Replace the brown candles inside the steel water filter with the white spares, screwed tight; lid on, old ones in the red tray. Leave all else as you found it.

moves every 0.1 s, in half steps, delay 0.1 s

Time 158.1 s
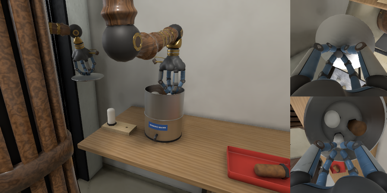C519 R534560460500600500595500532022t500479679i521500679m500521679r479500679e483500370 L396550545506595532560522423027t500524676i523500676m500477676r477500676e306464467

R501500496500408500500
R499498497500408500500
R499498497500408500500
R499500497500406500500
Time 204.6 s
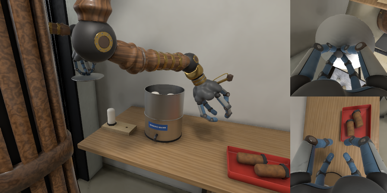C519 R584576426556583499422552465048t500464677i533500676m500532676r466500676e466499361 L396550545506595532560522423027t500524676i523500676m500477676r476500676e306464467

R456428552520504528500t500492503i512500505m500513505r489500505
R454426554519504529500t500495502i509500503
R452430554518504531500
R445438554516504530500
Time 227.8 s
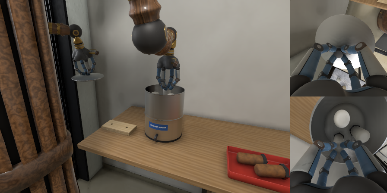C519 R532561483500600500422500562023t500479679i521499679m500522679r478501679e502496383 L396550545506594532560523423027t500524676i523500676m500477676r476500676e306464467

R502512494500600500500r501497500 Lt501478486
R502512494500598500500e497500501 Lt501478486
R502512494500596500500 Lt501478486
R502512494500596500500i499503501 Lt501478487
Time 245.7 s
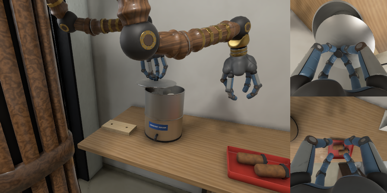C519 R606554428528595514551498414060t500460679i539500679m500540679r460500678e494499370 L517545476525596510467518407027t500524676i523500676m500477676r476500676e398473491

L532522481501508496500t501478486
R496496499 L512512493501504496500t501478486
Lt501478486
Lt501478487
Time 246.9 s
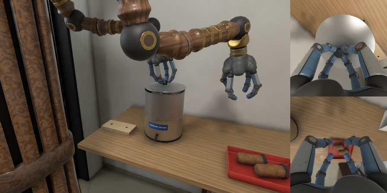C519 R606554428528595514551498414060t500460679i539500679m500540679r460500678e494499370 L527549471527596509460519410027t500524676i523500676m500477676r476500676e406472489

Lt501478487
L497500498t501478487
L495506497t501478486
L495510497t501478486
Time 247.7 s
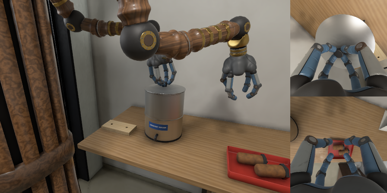C519 R606554428528595514551498414060t500460679i539500679m500540679r460500678e494499370 L526552471527596508460519410027t500524676i523499676m499477676r476500676e406473488

Lt501478487
Lt501478487
Lt501478487
Rt500499500i502500500m500502500r498500500 Lt501480488i466497477m503533479r534499477
Rt500493500i508500500m500507500r493500500 Lt501491495i483498491m502516492r516499491
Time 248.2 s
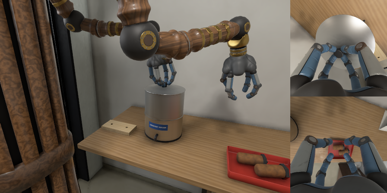C519 R606554428528595514551498414060t500460679i539500679m500540679r460500678e494499370 L526553471527596509460519410027t500524676i523499676m500477676r476500676e406473488

Rt500491500i510500500m500510500r490500500 L497502498t500501500i499500500m500501500r501500500
Rm500508500 L497500498i501500500m500499500r499500500
L497498498t500501500i501500500m500499500r499500500
L492482497t500502499i501500499m500499499r499500499
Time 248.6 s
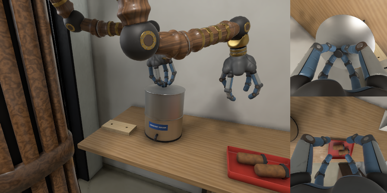C519 R606554428528595514551498414078t500451679i549500679m500549679r451500679e494499370 L526552471527596509460519410031t500526677i525500677m499475677r474500677e406473488

L486462496t500504499i503500499m500497499r497500499e496488517
L476450501t500512502i513500501m500488501r488500501
L465446506502502501500t500517502i519500502m501482502r482500502
L446460519t500518502i520500502m501480502r481500502
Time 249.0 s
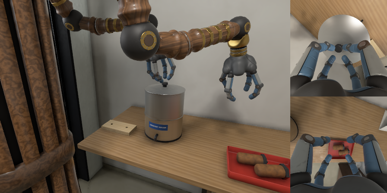C519 R606554428528595514551498414079t500451679i549500679m500550679r450500679e494499370 L523544471528596509460520410047t500534677i532500677m499468677r467500677e403472490

L430482537502498504500t500512501r487500501e441498521
L420496548504498505500e432498522
L418498551505500503500r497500500e429496520
L418500551505500503500i502500500e426494518
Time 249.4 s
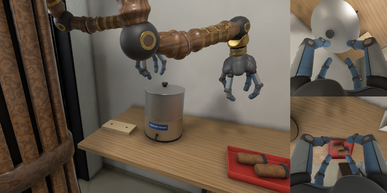C519 R606554428528595514551498414079t500451679i549500679m500550679r450500679e494499370 L506540481526596512460522411078t500549679i549500678m500451678r451500679e385472496

L418500551505498503500m500499500e427490516
R497498498 L418500551504498505500e428488517
L419498549504500505500e430484516
L420498548505500503500e431480514
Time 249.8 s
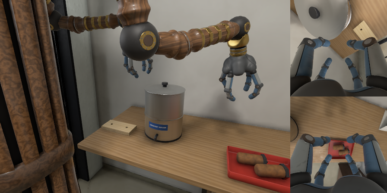C519 R606554428528595514551498414079t500451679i549500679m500550679r450500679e494499370 L488540492525596515460524412079t500549679i550500678m500450679r451500678e368469499

L423500547505498503500e435478512
L440500537
L460498524
L479500510501500503500
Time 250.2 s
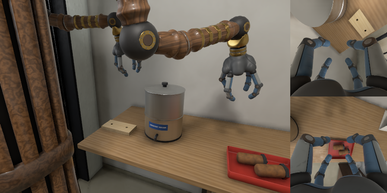C519 R606554428528595514551498414079t500451679i549500679m500550679r450500679e494499370 L475540500524596518460526412079t500549679i550500678m500450679r451500678e355466500

L493500503
hold
hold
hold
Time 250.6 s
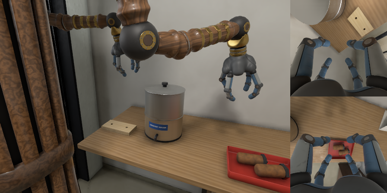C519 R606554428528595514551498414079t500451679i549500679m500550679r450500679e494499370 L474540501523596518460526412079t500549679i550500678m500450679r451500678e355466500

hold
hold
R496496499
hold
hold
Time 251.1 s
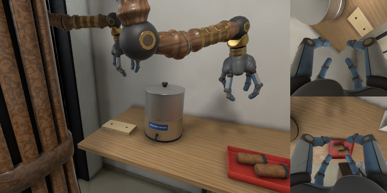C519 R606554428528595514551498414079t500451679i549500679m500550679r450500679e494499370 L474540501523596518460526412079t500549679i550500678m500450679r451500678e355466500

hold
hold
hold
hold
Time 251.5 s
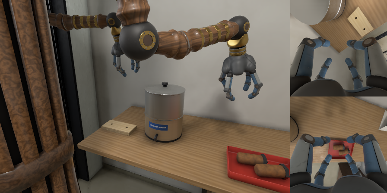C519 R606554428528595514551498414079t500451679i549500679m500550679r450500679e494499370 L474540501523596518460526412079t500549679i550500678m500450679r451500678e355466500

hold
hold
hold
hold
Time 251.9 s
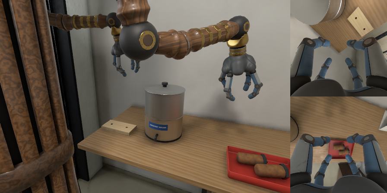C519 R606554428528595514551498414079t500451679i549500679m500550679r450500679e494499370 L474540501523596518460526412079t500549679i550500678m500450679r451500678e355466500

done
